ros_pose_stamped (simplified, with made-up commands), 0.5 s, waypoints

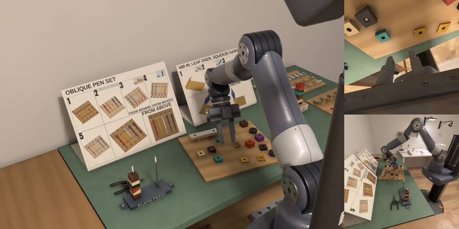R 467 -145 92, -49 22 -85, -43 -90 0, 31. Base. Camera -283 668 876, 68 -52 -52, -63 -78 -4
pose: {position: {x: 0.4674, y: -0.1452, z: 0.0919}, orientation: {x: -0.937, y: 0.210, z: 0.272, w: 0.058}}
gripper: {position: 0.0314}
base: {forward: 0.0000, left: 0.0000, turn_left: 0.000}

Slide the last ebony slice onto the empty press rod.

pose: {position: {x: 0.4191, y: -0.2894, z: 0.0684}, orientation: {x: -0.924, y: 0.264, z: 0.266, w: 0.073}}
base: {forward: 0.0001, left: 0.0001, turn_left: 0.000}
